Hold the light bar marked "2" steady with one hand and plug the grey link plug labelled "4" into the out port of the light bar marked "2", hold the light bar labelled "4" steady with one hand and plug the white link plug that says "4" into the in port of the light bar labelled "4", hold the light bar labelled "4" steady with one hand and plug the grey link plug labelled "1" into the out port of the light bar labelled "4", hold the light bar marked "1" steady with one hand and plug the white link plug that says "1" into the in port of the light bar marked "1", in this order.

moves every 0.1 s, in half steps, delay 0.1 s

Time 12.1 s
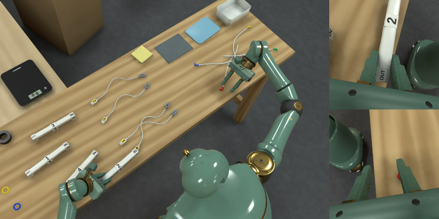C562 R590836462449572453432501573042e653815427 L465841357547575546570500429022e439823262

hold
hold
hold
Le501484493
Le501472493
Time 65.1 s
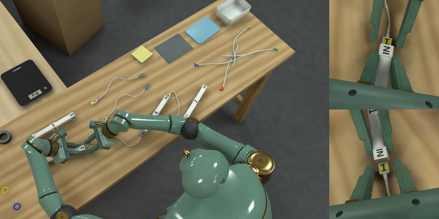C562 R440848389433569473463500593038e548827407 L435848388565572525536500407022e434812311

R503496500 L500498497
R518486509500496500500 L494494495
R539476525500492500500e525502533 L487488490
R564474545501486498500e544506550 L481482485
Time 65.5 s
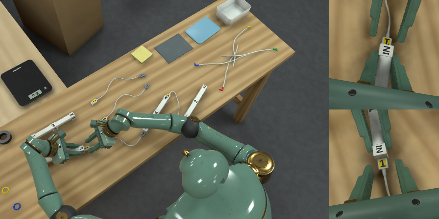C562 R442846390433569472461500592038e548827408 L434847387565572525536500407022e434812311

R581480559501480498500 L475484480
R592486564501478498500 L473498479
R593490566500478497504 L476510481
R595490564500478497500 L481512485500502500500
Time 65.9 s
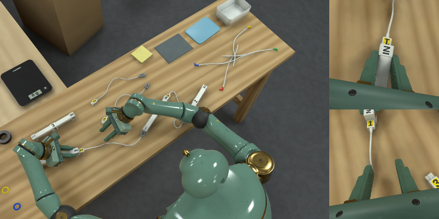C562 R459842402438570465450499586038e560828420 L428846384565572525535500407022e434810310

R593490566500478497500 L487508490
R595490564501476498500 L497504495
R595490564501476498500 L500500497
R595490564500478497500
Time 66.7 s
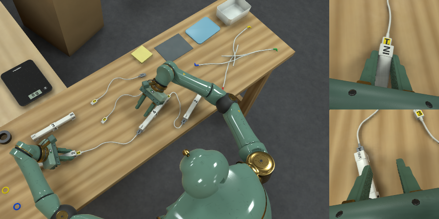C562 R497839430453571448425499566042e587823435 L426848382565572524535500406022e434811311

R595490564501478498500
R587490561500480497500
R578492553500482497500
R560494540501486498500
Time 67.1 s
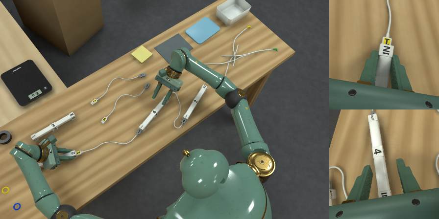C562 R515837444462572442416500555042e595817438 L426848382565572524535500406022e434811311

R543496529501490498500
R522498514501494498500
hold
hold
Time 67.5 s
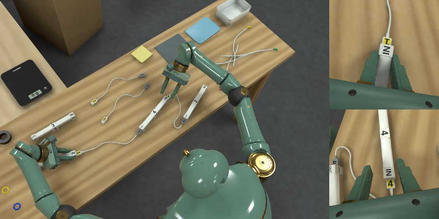C562 R522837449466572440413500549042e598813439 L426848382565572524535500406022e434811311

R501498498 L501500498500500500520
hold
hold
hold
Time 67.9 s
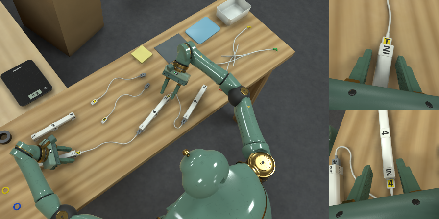C562 R522837449466572440413500549042e598813439 L426848382565572524535500406042e434811311

L504496501
L519484508500496500500
L540472517500492500500
L566462526500490500500
L585462534500486500500
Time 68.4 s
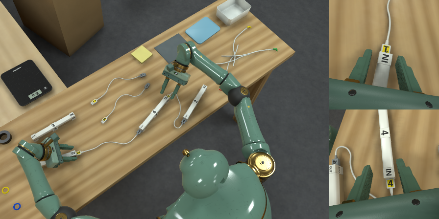C562 R522837449466572440413500549042e598812439 L430845384564572526537500407042e434811308

L594472539501484498500
L600484541501484498500e498510486
L602492542501484498500
L602496542503482500500
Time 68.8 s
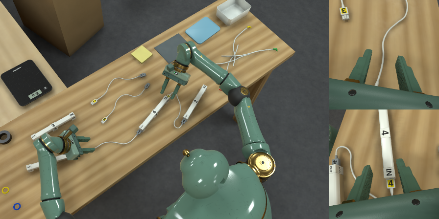C562 R522837449466572440413500549042e598812439 L449840392561572532547499411042e433812305

L602498542503482500500
L603498543501484498500
L605500542501484498500
L602500542501482498500
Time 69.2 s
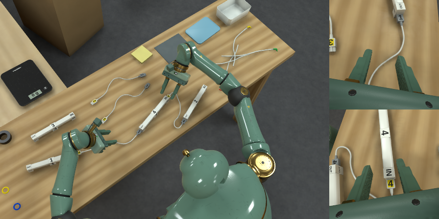C562 R522837449466572440413500549042e598812439 L471839400557572539557500418042e434814308

L602498542502482497500
L603498543503484500500
L603498543503484500500e521490560
L602498542503484500500
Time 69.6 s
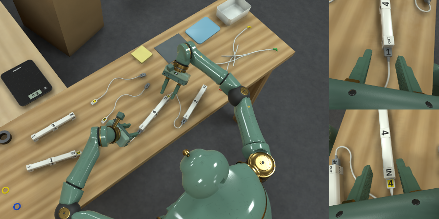C562 R522837449466572440413500549042e598812439 L492839409552572546567500425042e436815318

L602498542501484498500
L602498542501482498500
L602498542502482501500
L602498542502484501500
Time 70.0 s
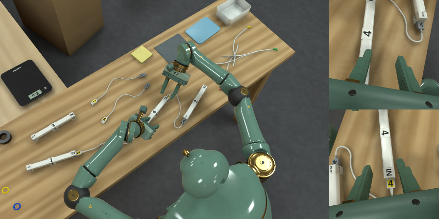C562 R522837449466572440413500549042e598812439 L513839418547571552575499434042e443813332

L603500543503484500500
L601500543503482500500
L592500539503484500500
L582498534502486501500
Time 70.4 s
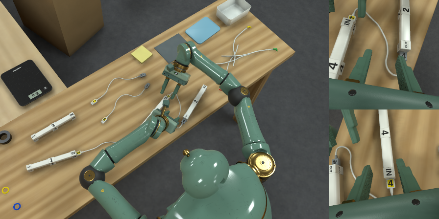C562 R522837449466572440413500549042e598812439 L534839427541571558582500443042e456810349

L563498527502488501500
L542498518502492501500
L521500509
hold
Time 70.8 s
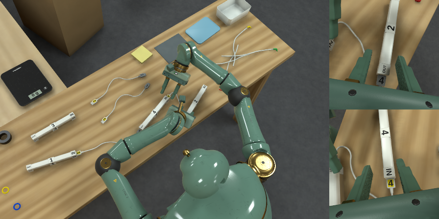C562 R522837449466572440413500549042e598812439 L548839432536570561587500450042e468808358

hold
hold
hold
R492508491500504500500 L503510502
R482520481500510500500 L508520506
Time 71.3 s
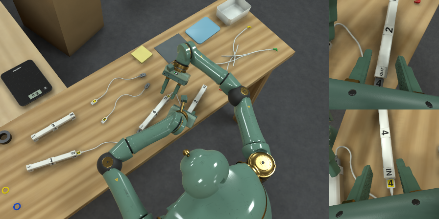C562 R522837449466572440413500550042e598812439 L549839433535570562587500450042e469808359

R479532478500512500500 L509528505
R484536482500510500500 L508530503
R491534488 L504526501
R497528495501502498500 L502520501
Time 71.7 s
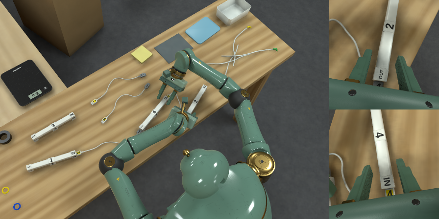C562 R518844445462573443417500556042e600819439 L550845434535570562587500450042e470811360

R500516497 L501512498
R500510497 L500506497
hold
L500500500
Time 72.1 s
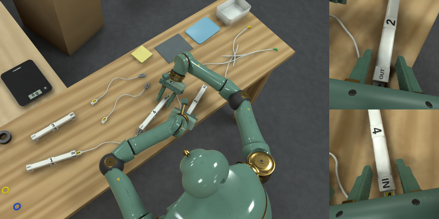C562 R518847445462573443417501556042e600821439 L550847434535570562587500450042e471813360

R501498498500500500460 L500498500501500498460
R501498498500500500460 L501498498501500498460
R500498497500500500460 L501498498500500500470
hold
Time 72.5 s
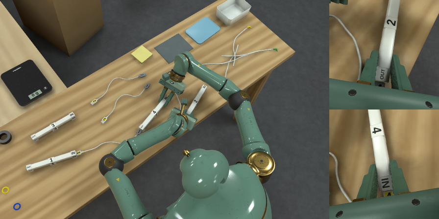C562 R518847445462573443417501556022e600821439 L550847434536570562587500450022e470814360

hold
R500492500 L501494498
R500488500 L500488497
R501484498 L501484498
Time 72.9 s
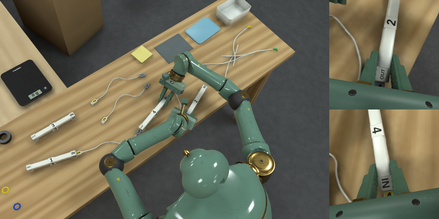C562 R518847445462573443417501556022e600821439 L550847434536570562587500450022e471813360

R501484498 L501484498
R501488498 L501488498
hold
hold
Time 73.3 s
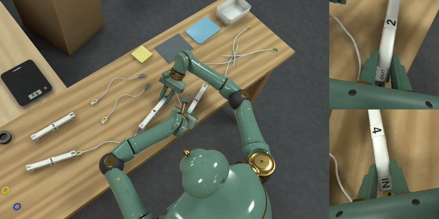C562 R518844445462573443417501556022e600820439 L550845434536570562587500450022e471812360

L500498500
R500496497 L497498498
R488496486499502502500 L481498482500504500500
R473498469499506502500 L460498466500508500500
R456498453500508500500 L435498447500512500500
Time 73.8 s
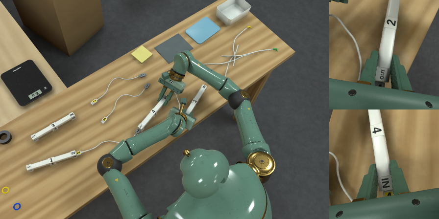C562 R516844443461573444418500557022e600820439 L548845432537570561586500448022e469812359

R448498444500510500500 L419498434500516500500
R443496437500510503500e475528493 L412498428500518500500
R444498436499512502500e472530491 L412500428498518499500e419504409
R444498436500512500500e467524490 L412500428498518499500
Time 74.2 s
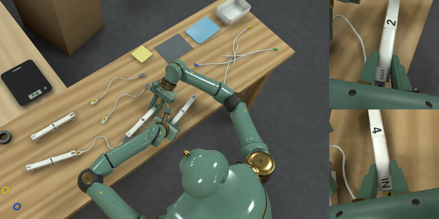C562 R505844431457573447422500563022e596824438 L531844419543570557579500439022e452814345

R444498436500512500500 L410498427500518500500
R443498437499510502500 L410500427499518502500
R444496438499510502500 L412500428499518502500
R444496438499510502500 L412500428498518499500
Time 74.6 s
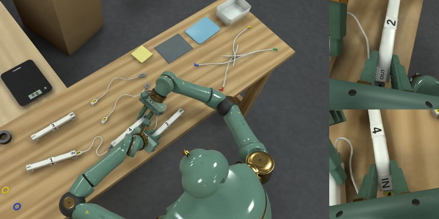C562 R495844419454573450427501569022e588829435 L514844406549570552572500431022e439815324

R444498436502512501500 L410498427498518499500
R443500437502512501500 L410498427500518500500
R445498437499510502500 L412500428499518502500
R444498438499510502500 L410500427497518500500
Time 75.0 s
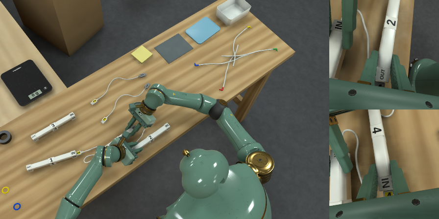C562 R481844404449573455434500575022e579830431 L493844389556570545562501421022e433817302

R444498438500512500500e448508469 L410498427498520499500
R443498437500512500500 L410498427500520500500
R444498436499510502500 L410498427500518500500
R444498438500510503500 L410500427497518500500
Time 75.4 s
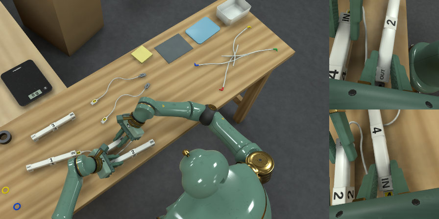C562 R469844391446573459440501580022e568831425 L474844374562570536550501414022e433816284

R446498440502512501500 L412500428497518500500
R450502443500510500500 L418500433500516500500
R456504450499508502500 L427502440500514500500
R467508464500506503500 L445510454499512502500
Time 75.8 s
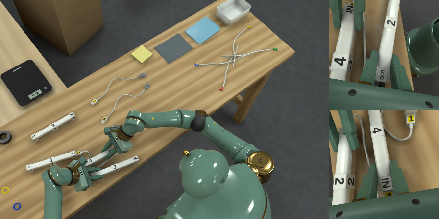C562 R458845379443573463446501584022e557830417 L457845360566569529540501408022e434815274

R480510477502504501500 L463514469499508502500
R495508493500502500500 L479510481
R505504504 L489504489
R509502507 L492500491
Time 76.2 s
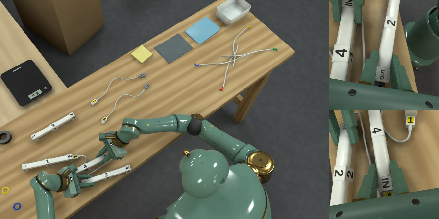C562 R454847375441572464449500586022e553830413 L450847354567570526535501406022e435815272

R509502507 L493500492
L497498495499500502500
L498498499
R500502500 L503500502
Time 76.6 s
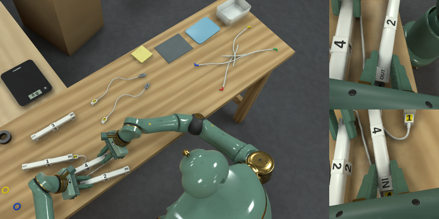C562 R455847375440572464449500586022e554831414 L449847353567570525535500406022e435815271

R495502496 L508500506e499494504
R497502495 L508502506
R497504495 L506502505
L503502502
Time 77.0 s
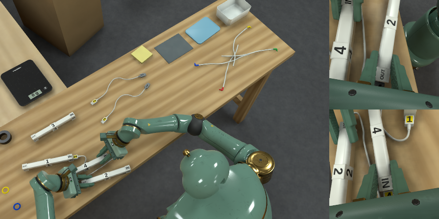C562 R455847375440572465449500586022e554831413 L450847355567570525535500406022e435815271

hold
hold
L502502501500500500521
hold
hold
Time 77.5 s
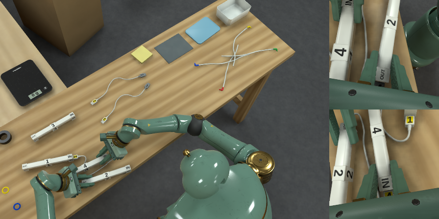C562 R454847375440572464449500586022e554831413 L450847355567570525535500406030e435815272

hold
L498494499
L498474499
L500448500
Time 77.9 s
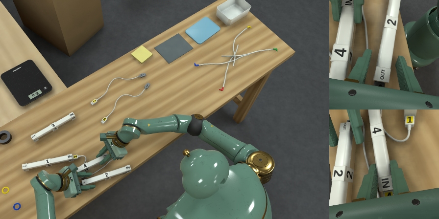C562 R454847375440572464449500586022e554831413 L450847355567570525535500406043e435815272

L496422505
L483412512499502502500
L454438533497504508500
L428476553496508512500
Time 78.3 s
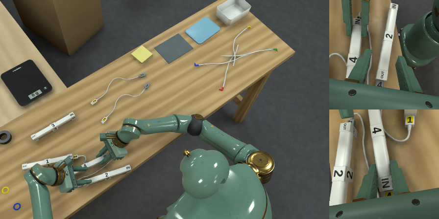C562 R454847375440572465449500586022e554831413 L447831357566571524535500406043e434811275

L414502565494510513500
L414512565494508513500
L423526559497506513500
L435540548499506512500
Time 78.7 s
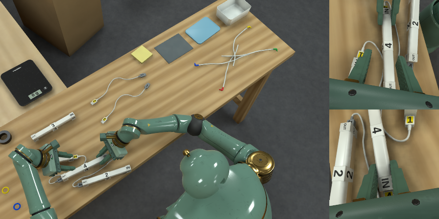C562 R454847375440572464449500586022e554831413 L432831368562576518529499404043e433806297

L450540535497506510500
L467528522498504509500
L481514511
hold
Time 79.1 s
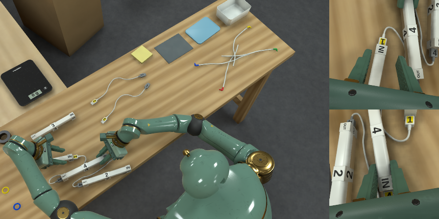C562 R454847375440572464449500586022e554831413 L421838377558580515525500403043e436803313

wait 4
L500500500
hold
hold
L500500497
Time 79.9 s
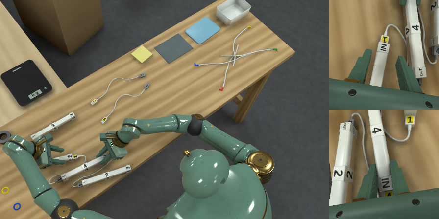C562 R454847375440572464449500586022e554831413 L420839377557581515525500403043e436803314

hold
L502502501
L511516506
L519534508500502500500
L516540505
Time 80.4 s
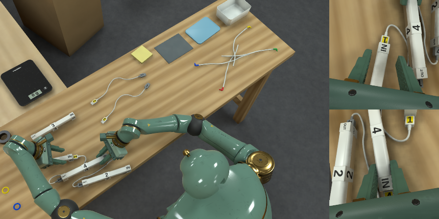C562 R454847375440572464449500586022e554831413 L420840377557581515526500403043e436804314

L508534503
L502520501
L501512498
hold
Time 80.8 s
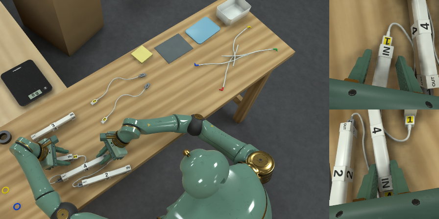C562 R454847375440572464449500586022e554831413 L423847378557581514525500403043e435809312

hold
L500500500
L500500500500500500460
L500500500500500500460
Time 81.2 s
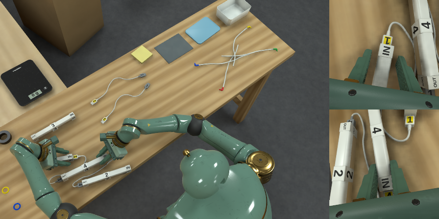C562 R454847375440572464449500586022e554831413 L423848378557581515525500403043e435809312

L500498500500500500460
hold
L501496498
L501492498
L501486498
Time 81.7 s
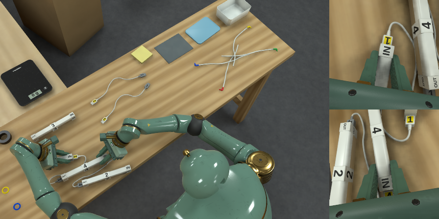C562 R454847375440572464449500586022e554831413 L423848378557581514525500403022e435809312

L500484500
L500486500
L501492498
hold
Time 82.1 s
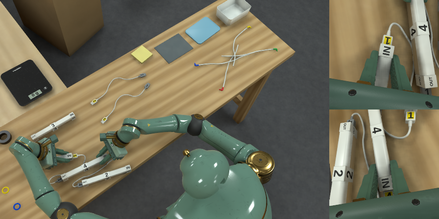C562 R454847375440572464449500586022e554831413 L423846378557581515525500403022e435808312

hold
hold
R501494498 L498498503500498500500
R501486498 L495498506500494500500
R500486497 L493500512499488502500
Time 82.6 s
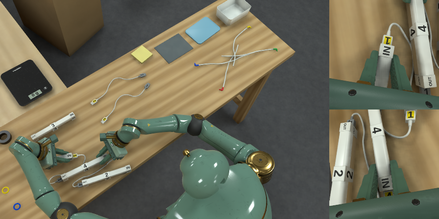C562 R454847375441572464449500586022e553830413 L423845379557581515525500403022e435807313

L492500517500482503500
L491500521502480501500
L488500521500480500500
L490500520500480500500
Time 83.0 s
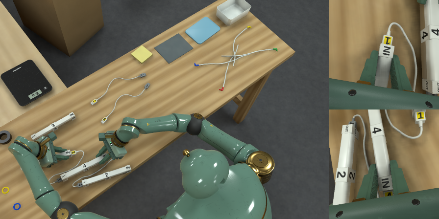C562 R454845374442573465449500586022e553829412 L421846382555581521536500407022e435808313

L492504517502482501500
R501504498 L495510509
R501510498 L498514503500496500500
R502510501
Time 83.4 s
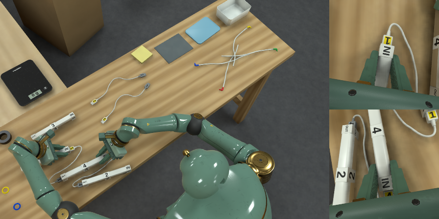C562 R454845374441573465449500586022e553829412 L419847386552581527546500411022e435810314

R503506500
R501504498 L501498498
hold
hold
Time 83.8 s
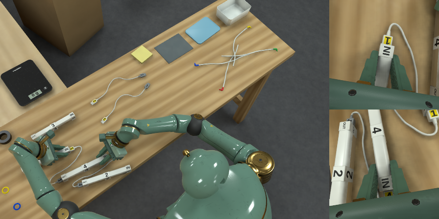C562 R454847375441573465449500586022e553830412 L419848386552581527547500412022e435811314

R501500498500500500520 L500500500500500500520
hold
hold
hold
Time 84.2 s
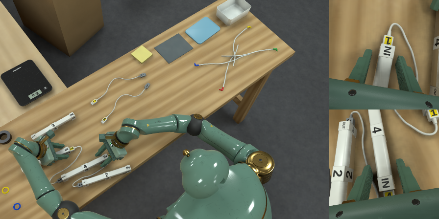C562 R454848374442573465449500586042e553830412 L419848386552581527547500412042e435811314

R500484500e497500498 L501486498
R500462500 L501466498
R504434498 L502440497
R511408499 L505418497
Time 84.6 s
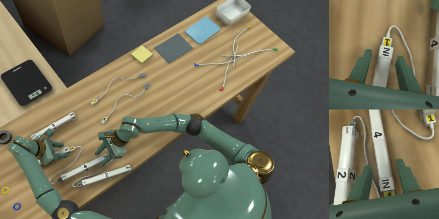C562 R454843375442573465449500586042e552829412 L419844386552581527547500412042e435809314

R536410500 L512414481
R569434503 L525430456
R590458505 L533452435
R593468504 L536464432
